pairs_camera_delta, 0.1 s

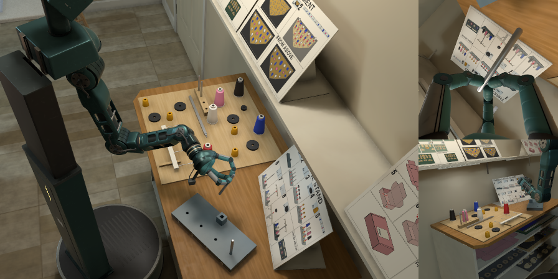R 85 141 1551, 85 52 11, 23 -56 80, 7, tips 0 -17 137, 8 4 137, -8 5 136. Base. Camera 1440, 4 -67 -74

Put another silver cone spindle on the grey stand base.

position x=-8 y=+42 z=-29 rotation rx=+0.0 ry=+9.9 rz=-0.2 grip=-7 thumb thumb_x=+0 thumb_y=+4 thumb_z=-2 index index_x=-5 index_y=-3 index_z=-4 middle middle_x=+4 middle_y=-2 middle_z=-3 | base forward=+0 left=+0 turn_left=+0.0
